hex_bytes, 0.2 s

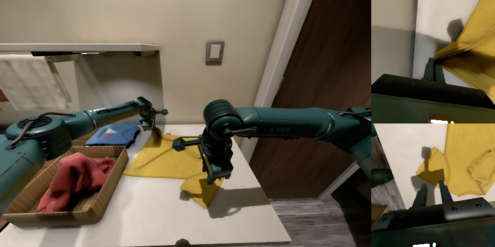R 67 324 237, -1 99 14, -20 -14 97, 30. L -182 389 588, -1 87 50, 0 50 -87, 2. Base. Head -1 31. Camera 428, 0 52 85, 100 0 0

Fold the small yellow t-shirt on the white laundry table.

75D78B82085F801938BB0800800800800800800FCC800800800800800
